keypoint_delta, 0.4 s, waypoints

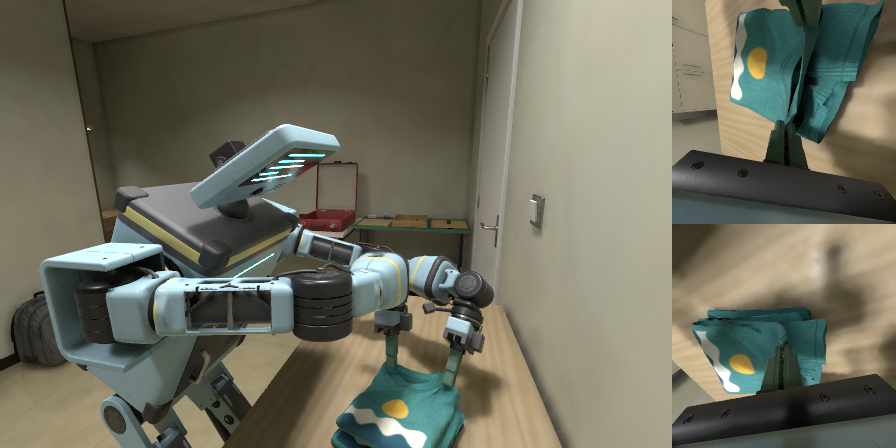R 121 468 658, -4 96 -29, 48 28 83, 2. L 231 467 590, -41 76 -50, 46 65 61, 3. Base. Camera 1346, 0 20 98, 100 2 0

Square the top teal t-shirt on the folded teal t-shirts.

R504518507501499499496497492 L505520508499499497496492492 B500500500
